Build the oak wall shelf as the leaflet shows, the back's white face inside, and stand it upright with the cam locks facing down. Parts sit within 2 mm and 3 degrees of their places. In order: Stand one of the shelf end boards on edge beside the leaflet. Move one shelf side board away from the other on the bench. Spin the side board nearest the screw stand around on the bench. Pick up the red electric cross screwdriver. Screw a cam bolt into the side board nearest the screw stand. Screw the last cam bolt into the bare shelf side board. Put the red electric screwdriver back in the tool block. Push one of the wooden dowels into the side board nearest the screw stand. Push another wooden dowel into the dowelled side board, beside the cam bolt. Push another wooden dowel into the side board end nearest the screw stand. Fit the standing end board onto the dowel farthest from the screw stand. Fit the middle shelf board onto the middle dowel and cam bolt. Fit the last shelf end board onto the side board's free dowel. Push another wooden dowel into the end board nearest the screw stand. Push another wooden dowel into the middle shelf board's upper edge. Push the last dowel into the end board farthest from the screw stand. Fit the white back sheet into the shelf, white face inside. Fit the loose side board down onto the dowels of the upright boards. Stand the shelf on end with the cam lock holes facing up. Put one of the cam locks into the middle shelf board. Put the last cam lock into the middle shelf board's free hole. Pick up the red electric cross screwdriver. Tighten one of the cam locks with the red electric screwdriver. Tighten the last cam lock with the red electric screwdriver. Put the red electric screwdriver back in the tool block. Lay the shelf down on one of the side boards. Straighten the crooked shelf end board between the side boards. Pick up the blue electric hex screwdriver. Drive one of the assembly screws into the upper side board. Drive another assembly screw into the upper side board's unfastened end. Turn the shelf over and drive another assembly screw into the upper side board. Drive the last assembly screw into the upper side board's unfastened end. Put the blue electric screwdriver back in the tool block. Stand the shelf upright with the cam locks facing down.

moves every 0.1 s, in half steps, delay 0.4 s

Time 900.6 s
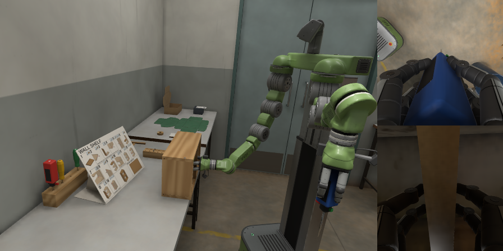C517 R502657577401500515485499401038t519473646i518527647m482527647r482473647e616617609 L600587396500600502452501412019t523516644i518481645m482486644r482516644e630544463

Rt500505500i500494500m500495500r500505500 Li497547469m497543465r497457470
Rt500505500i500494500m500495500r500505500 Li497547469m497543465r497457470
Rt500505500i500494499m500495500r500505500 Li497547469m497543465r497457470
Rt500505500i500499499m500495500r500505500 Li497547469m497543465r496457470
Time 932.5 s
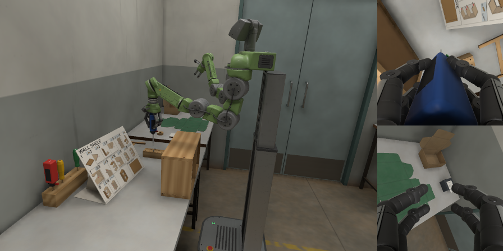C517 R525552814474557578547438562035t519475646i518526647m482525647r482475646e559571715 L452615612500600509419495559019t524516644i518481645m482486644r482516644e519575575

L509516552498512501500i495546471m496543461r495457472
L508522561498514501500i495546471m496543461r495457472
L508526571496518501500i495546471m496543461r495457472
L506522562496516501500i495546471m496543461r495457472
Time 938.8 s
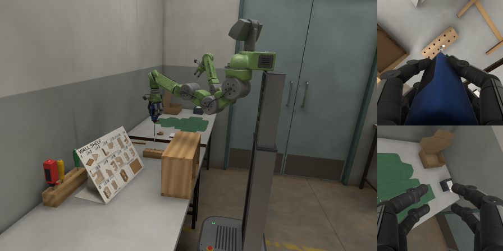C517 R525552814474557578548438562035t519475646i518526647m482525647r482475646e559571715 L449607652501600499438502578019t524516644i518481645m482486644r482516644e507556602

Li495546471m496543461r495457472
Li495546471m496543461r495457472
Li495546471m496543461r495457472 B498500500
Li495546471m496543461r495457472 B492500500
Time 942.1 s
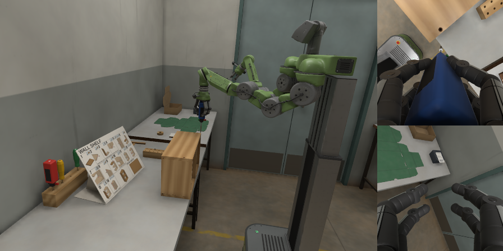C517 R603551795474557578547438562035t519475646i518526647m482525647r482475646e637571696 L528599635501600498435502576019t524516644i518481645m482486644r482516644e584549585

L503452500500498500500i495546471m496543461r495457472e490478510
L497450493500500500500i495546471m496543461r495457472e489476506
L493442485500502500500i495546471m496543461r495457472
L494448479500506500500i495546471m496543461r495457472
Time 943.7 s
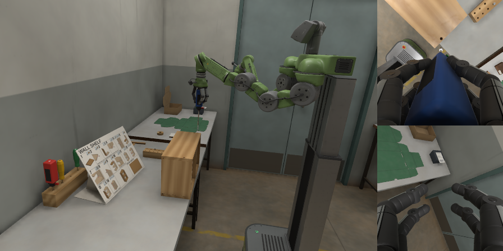C517 R602552795474557578547438562035t519475646i518526647m482525647r482475646e637571696 L522577628502600499443501582019t524516644i518481645m482486644r482516644e580537583

L505496496i495546471m496543461r495457472
L506496495i495546471m496543461r495457472
Li495546471m496543461r495457472
Li495546471m496543461r495457472
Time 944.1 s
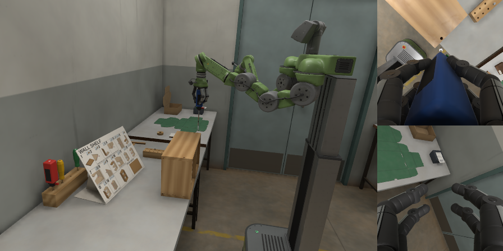C517 R602551795474557578547438562035t519475646i518526647m482525647r482475646e637571696 L522577628502600499443501582019t524516644i518481645m482486644r482516644e580537583

Li495546471m496543461r495457472
L501498494i495546471m496543461r495457472
L492502491i495546471m496543461r495457472
L486504486i495546471m496543461r495457472
L486504483i495546471m496543461r495457472
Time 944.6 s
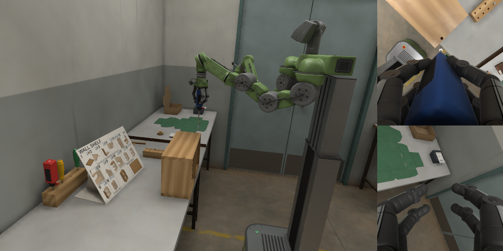C517 R602552795474557578547438562035t519475646i518526647m482525647r482475646e637571696 L523577627502600499443501582019t524516644i518481645m482486644r482516644e580537582

L486502483503500500500i495546471m496543461r495457472
L485502484i495546471m496543461r495457472
L489502486i495546471m496543461r495457472
Li495546471m496543461r495457472
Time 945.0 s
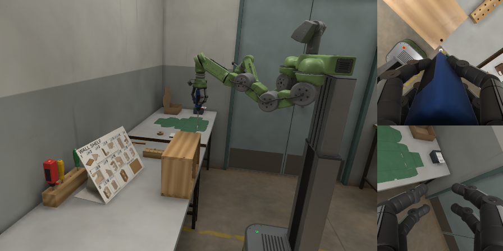C517 R602552795474557578547438562035t519475646i518526647m482525647r482475646e637571696 L521578626502600499443502582019t524516644i518481645m482486644r482516644e579538582

Li495546471m496543461r495457472
Li495546471m496543461r495457472
Li495546471m496543461r495457472
Li495546471m496543461r495457472
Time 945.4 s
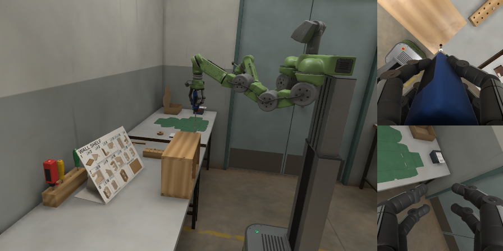C517 R602551795474557578547438562035t519475646i518526647m482525647r482475646e637571696 L517579624502600500443501582019t524516644i518481645m482486644r482516644e577539581

L503498495i495546471m496543462r495457472
L503500495500502500500i495546471m496543462r495457472
L503504495i495546471m496543461r495457472
L505504496i495546471m496543461r495457472
L505504496i495546471m496543462r495457472
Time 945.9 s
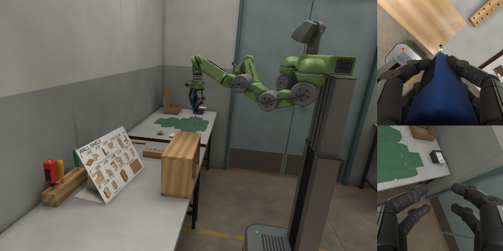C517 R603552795474557578547438562035t519475646i518526647m482525647r482475646e637571696 L517579624502600500443501582019t524516644i518481645m482486644r482516644e577539581

L505504496500500500500i495546471m496543462r495457472
L505506496i495546471m496543462r495457472
L505510496i495546471m496543462r495457472
L503512495i495546471m496543462r495457472
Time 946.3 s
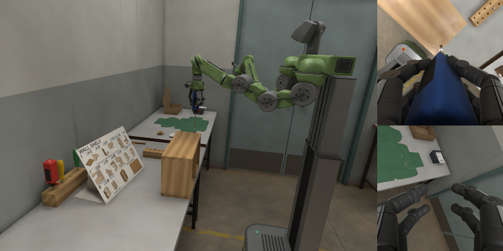C517 R602551795474557578547438562035t519475646i518526647m482525647r482475646e637571696 L517581624502600500444501583019t524516644i518481645m482486644r482516644e577540581

L503512495i495546471m496543462r495457472
L505512496i495546471m496543462r495457472
L505508496i495546471m496543462r495457472
Li495546471m496543462r495457472
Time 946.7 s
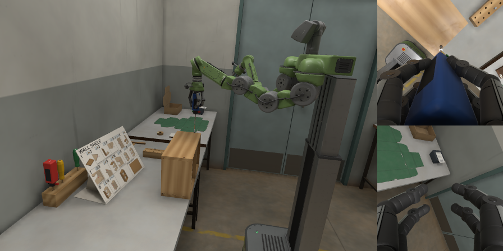C517 R602552795474557578547438562035t519475646i518526647m482525647r482475646e637571696 L517583624502600500444501583019t524516644i518481645m482486644r482516644e577542581

Li495546471m496543462r495457472
Li495546471m496543462r495457472
L502504496i495546471m496543462r495457472
Li495546471m496543462r495457472
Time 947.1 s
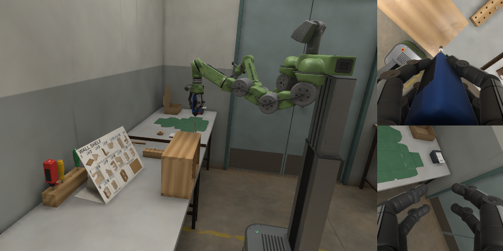C517 R603551795474557578547438562035t519475646i518526647m482525647r482475646e637571696 L517585624502600500444501583019t524516644i518481645m482486644r482516644e577544581

Li495546471m496543462r495457472
Li495546471m496543462r495457472
L505504496i495546471m496543462r495457472
Li495546471m496543462r495457472
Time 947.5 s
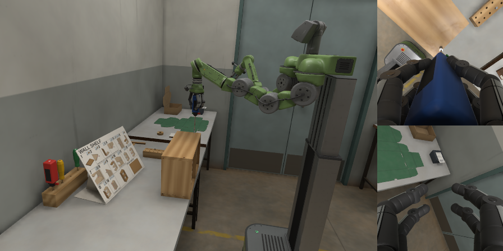C517 R603552795474557578547438562035t519475646i518526647m482525647r482475646e637571696 L517585624502600500444501583019t524516644i518481645m482487644r482516644e577544581

Li495546471m496543462r495457472
Li495546471m496543462r495457472
Li495546471m496543462r495457472
Li495546471m496543462r495457472
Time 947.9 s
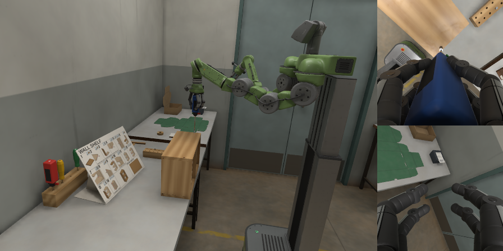C517 R603551795474557578547438562035t519475646i518526647m482525647r482475646e637571696 L517585624502600500444501583019t524516644i518481645m482487644r482516644e577544581

Li495546471m496543462r495457472
Li495546471m496543462r495457472
L503504495i495546471m496543462r495457472
L503508495i495546471m496543462r495457472
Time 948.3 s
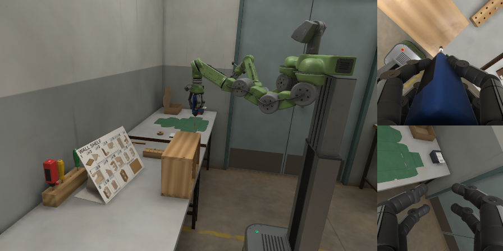C517 R603551795474557578547438562035t519475646i518526647m482525647r482475646e637571696 L517585624502600500444501583019t524516644i518481645m482487644r482516644e577545581

L505510496i495546471m496543462r495457472
L503512497i495546471m496543462r495457472
L503516497i495546471m496543462r495457472
L503518497i495546471m496543462r495457472
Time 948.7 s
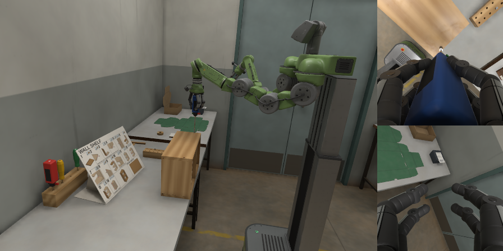C517 R603551795474557578547438562035t519475646i518526647m482525647r482475646e637571696 L517586624502600500443501582019t524516644i518481645m482487644r482516644e577545581

L503520500i495546471m496543462r495457472
L503524503i495546471m496543462r495457472
L503524503i495546471m496543462r495457472
L504526502t494469481i500547467m500541470r500456468
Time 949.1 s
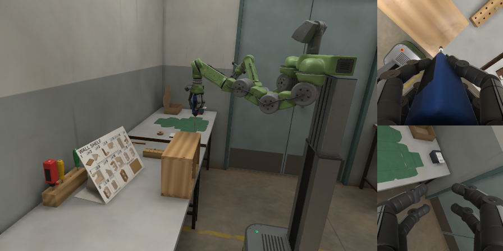C517 R603551795474557578547438562035t519475646i518526647m482525647r482475646e637571696 L517586624501600500443500582019t524516644i518481645m482487644r482516644e577545581

hold
hold
L502524499
L502524499
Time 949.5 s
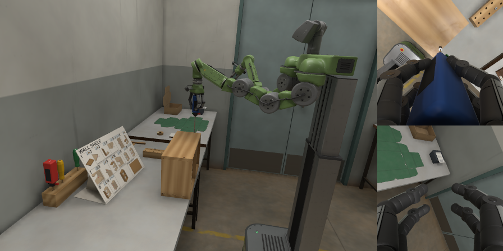C517 R603551795474557578547438562035t519475646i518526647m482525647r482475646e637571696 L517586624501600500443501582019t524516644i518481645m482487643r482517644e576545581

L502524499
hold
hold
L504522499
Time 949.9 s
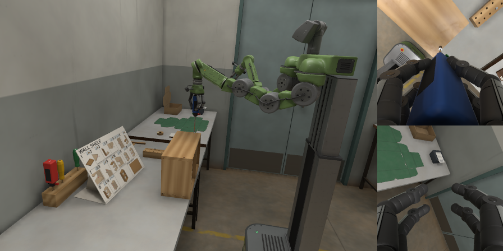C517 R603551795474557578547438562035t519475646i518526647m482525647r482475646e637571696 L517587625501600500443501582019t523516644i518481645m482486644r482516644e576545582

L504522499
L502522499
L502522499
hold
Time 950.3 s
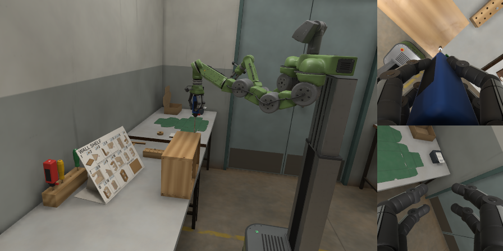C517 R603551795474557578547438562035t519475646i518526647m482525647r482475646e637571696 L517587625501600500443501582019t523516644i518481645m482486644r482516644e576546582

hold
L503520497
L503520497
hold
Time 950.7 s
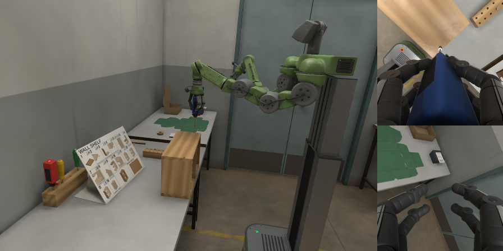C517 R603551795474557578547438562035t519475646i518526647m482525647r482475646e637571696 L517588625501600499442501582019t523516644i518481645m482486644r482516644e576546582

hold
L503518500
L503518500
L504518499
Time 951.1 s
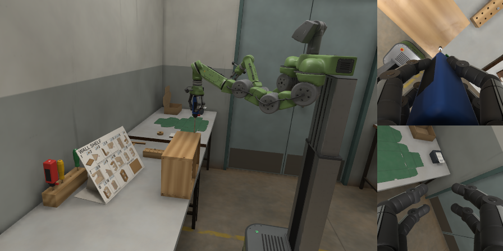C517 R603551795474557578547438562035t519475646i518526647m482525647r482475646e637571696 L517588625501600500442501582019t523516644i518481645m482486644r482516644e576547582

L503518497
hold
hold
L504516499
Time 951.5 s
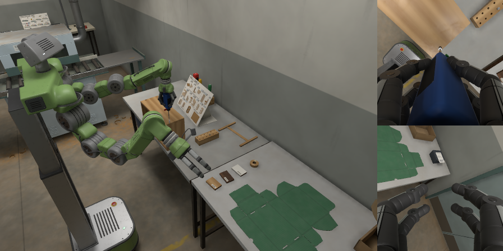C536 R504671408571557458505438422035t519475646i518526647m482525647r482475646e414691460 L458709593499600499597501477019t523516644i518481645m482486644r482516644e384667586

L496516498
L496516500
L496516500
hold
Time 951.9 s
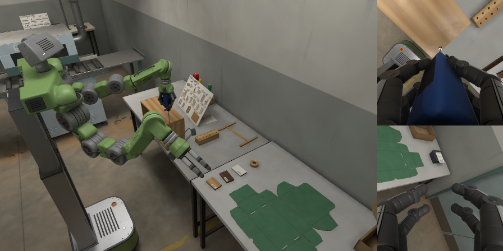C536 R504671408571557458505438422035t519475646i518526647m482525647r482475646e414691460 L458709593499600499597501477019t523516644i518481645m482486644r482516644e384667587

hold
L496514498
L496514498
L496514498
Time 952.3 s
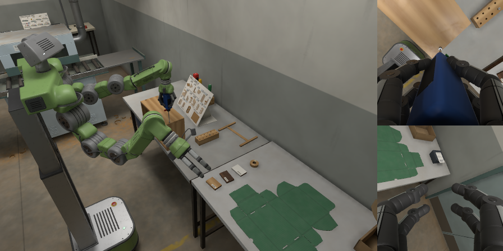C536 R504671408571557458505438422035t519475646i518526647m482525647r482475646e414691460 L458710593499600499597501477019t523516644i518481645m482487644r482516644e384668587

L496514500
L496514500
hold
hold
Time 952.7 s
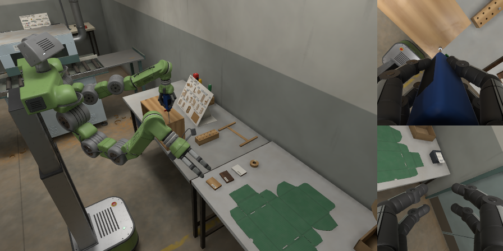C536 R505671408571557458505438422035t519475646i518526647m482525647r482475646e414691460 L458710593499600499597501477019t523516644i518480645m482487644r482516644e384668586

L496512498
L496512498
hold
hold
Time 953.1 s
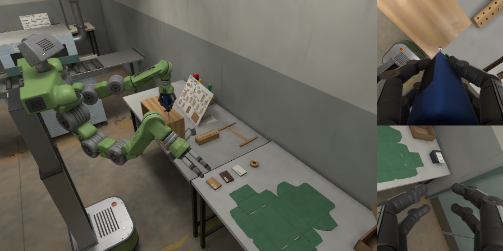C536 R504671408571557458505438422035t519475646i518526647m482525647r482475646e414691460 L458711593499600499597501478019t523516644i518480645m482487644r482516644e384668587

hold
hold
hold
hold
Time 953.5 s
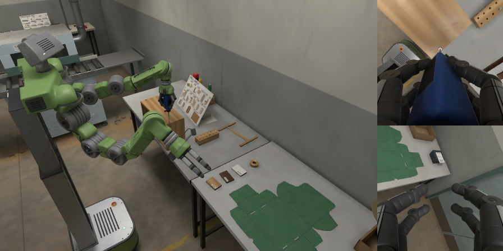C536 R505671408571557458505438422035t519475646i518526647m482525647r482475646e414691460 L458711593498600499597501478019t523516644i518480645m482487644r482516644e384669586

hold
hold
hold
hold
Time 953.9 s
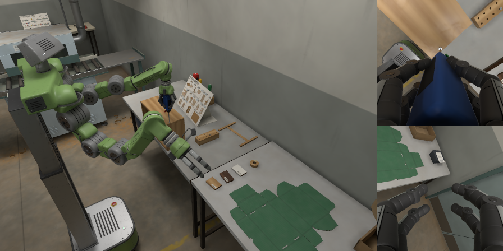C536 R505671408571557458505438422035t519475646i518526647m482525647r482475646e414691460 L458712593498600499598501478019t523516644i518480645m482487644r482516644e384669586

L496506500
L494510502
L492512504
L490514508
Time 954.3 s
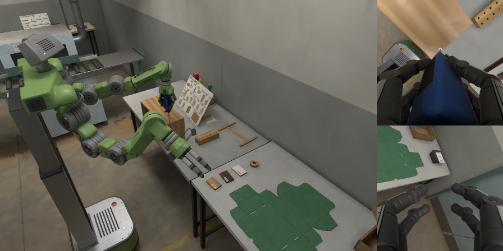C536 R505671408571557458505438422035t519475646i518526647m482525647r482475646e414691460 L458712593498600499598502478019t523516644i518480645m482487644r482516644e384669586

L492516506
L494518504
L496522504
L496524504
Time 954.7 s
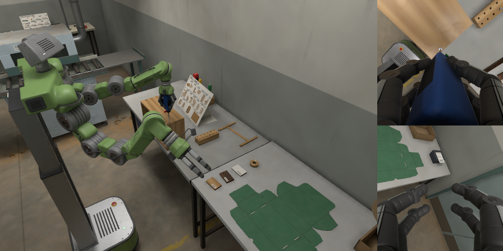C536 R504671408571557458505438422035t519475646i518526647m482525647r482475646e414691460 L457712593499600499598501478019t523516644i518480645m482487644r482516644e384670587

hold
hold
L496522502
hold
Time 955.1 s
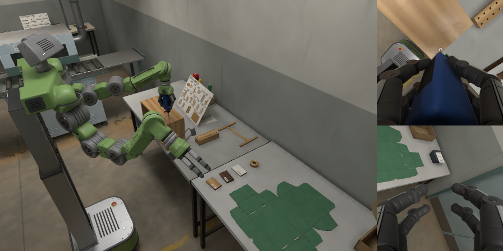C536 R504671408571557459505438422035t519475646i518526647m482525647r482475646e414691460 L457712594499600498598500478019t523516644i518480645m482487644r482516644e383670587

hold
hold
L494524502
L494526502
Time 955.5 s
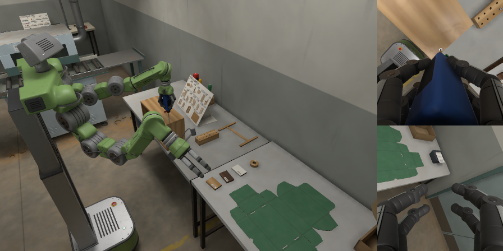C536 R504671408571557459505438422035t519475646i518526647m482525647r482475646e414691460 L457713594499600498598500478019t523516644i518480645m482487644r482516644e384671587

L496528502
L496530502
hold
hold
hold
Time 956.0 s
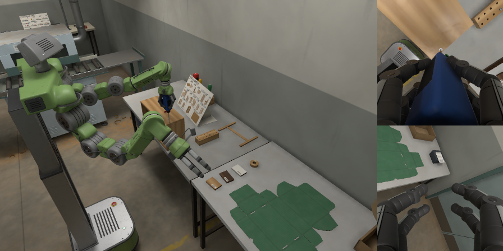C536 R504671408571557459505438422035t519475646i518526647m482525647r482475646e414691460 L457713594500600498598500479019t523516644i518480645m482487644r482516644e383671587

hold
L496532502
hold
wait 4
L496516502
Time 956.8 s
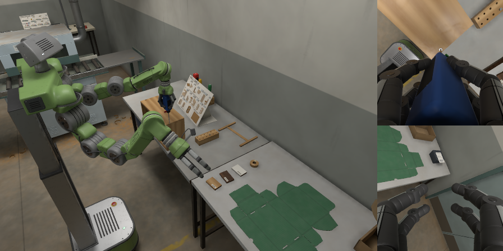C536 R504671408571557459505438422035t519475646i518526647m482525647r482475646e414691460 L457713594500600498598500478019t523516644i518480645m482487643r482516644e384671587

L496502502
L496498502
hold
L492498500502510500500
L492498500502508500500
L494498500502500500500
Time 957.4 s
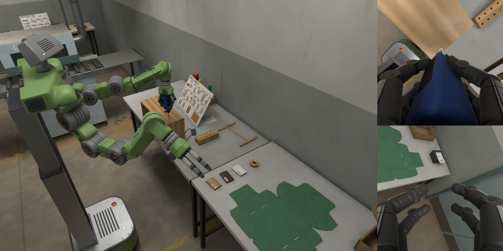C536 R505671409570558458505438422035t519475646i518526647m482525647r482475646e414691460 L457713594499600498598501479019t523516644i518480645m482487644r482516644e384670587

L494498502502492500500
L496498502500494500500
hold
hold
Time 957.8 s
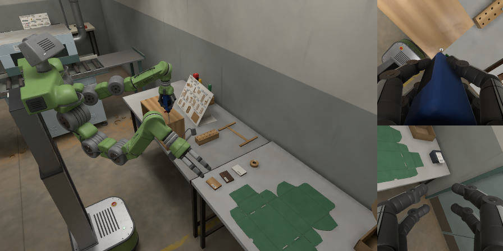C536 R505671408571557458505438422035t519475646i518526647m482525647r482475646e414691460 L457713594498600498598502479019t523516644i518480645m482487644r482516644e383670587

L494500500
L494498500
L494488500
L494474500
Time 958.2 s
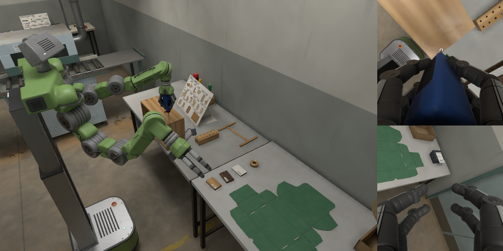C536 R505671408571557458505438422035t519475646i518526647m482525647r482475646e414691460 L457713594498600498599502484019t523516644i518481645m482486644r482516644e383669587

L494462500
L492466500
L494478500
hold
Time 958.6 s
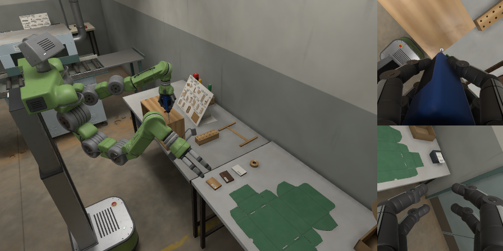C536 R505671408570557458505438422035t519475646i518526647m482525647r482475646e414691460 L457712594498600498599502484019t523516644i518481645m482486644r482516644e383669587

hold
Lm500542468
hold
hold
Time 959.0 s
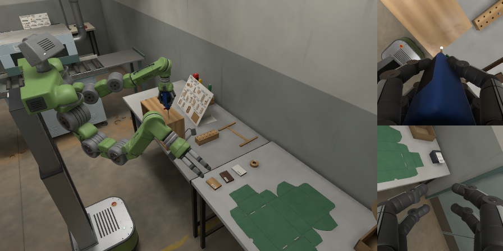C536 R504671408571557458505438422035t519475646i518526647m482525647r482475646e414691460 L457707594498600498599502483019t523516644i518481645m482486644r482516644e383664587

B501498500
B504494500
B508487500
B512480500
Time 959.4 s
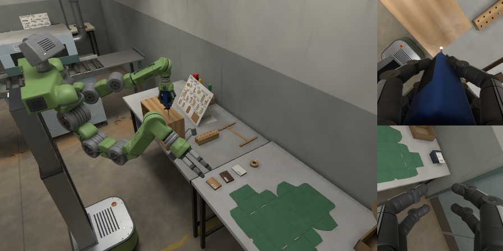C536 R505671409570557458505438422035t519475646i518526647m482525647r482475646e414691460 L457707594498600498599502483019t523516644i518481645m482486644r482516644e384664587

B516474500
B520468501
B523462501
B526457501
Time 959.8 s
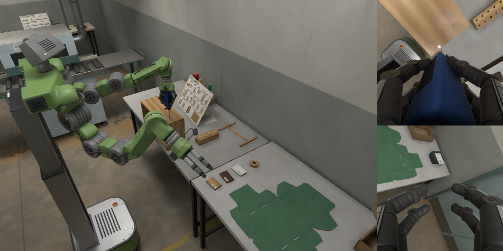C536 R507670407571557458505437422035t519475646i518526647m482525647r482475646e416691459 L460706593498600498599501483019t523516644i518481645m482486644r482516644e386664586

B529453500
B531450501
B532447501
B533446501
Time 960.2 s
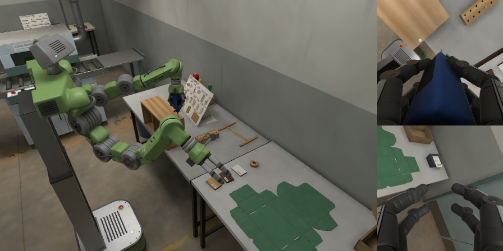C536 R524671399571557459505437422035t519475646i518526647m482525647r482475646e431691452 L476707584498600498599502483019t523516644i518481645m482486644r482516644e400664578

B534445501
B534445501
B534445501
L492496502 B533447501
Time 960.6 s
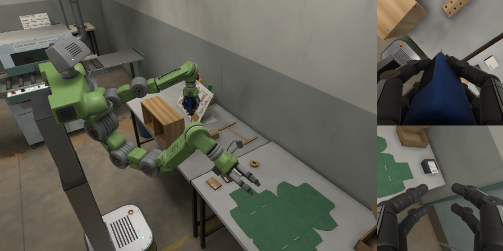C536 R547671387571557459505438422035t519475646i518526647m482525647r482475646e453691440 L498707572498600498599502484019t523516644i518481645m482486644r482516644e422664567

B531450500
Lt496469481i499547468m499542467r499456469 B529453500
B526457501
L492494502500500498500 B523462501
